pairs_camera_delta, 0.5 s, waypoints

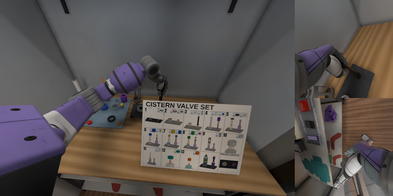R 121 586 321, -75 -30 59, 21 74 64, 96, tips 15 -12 123, 21 106 124, 4 106 125, -13 107 122. L 86 -28 606, -1 79 61, -64 46 -61, 12, tips 16 -32 124, 24 -59 125, 6 -59 125, -10 -40 62. Base. Head 35 37. Camera 1337, 0 -79 -61

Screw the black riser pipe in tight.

R: position x=+0 y=+0 z=+0 thumb thumb_x=+0 thumb_y=+0 thumb_z=+0 index index_x=+0 index_y=+0 index_z=+0 middle middle_x=+0 middle_y=+0 middle_z=+0 ring ring_x=+0 ring_y=+0 ring_z=+0 | L: position x=+0 y=+0 z=-1 rotation rx=-0.2 ry=+44.3 rz=+33.2 grip=-12 thumb thumb_x=+0 thumb_y=-21 thumb_z=-8 index index_x=-2 index_y=+10 index_z=-4 middle middle_x=+0 middle_y=+10 middle_z=-5 ring ring_x=+0 ring_y=-1 ring_z=-4 | base forward=+0 left=+0 turn_left=+0.0
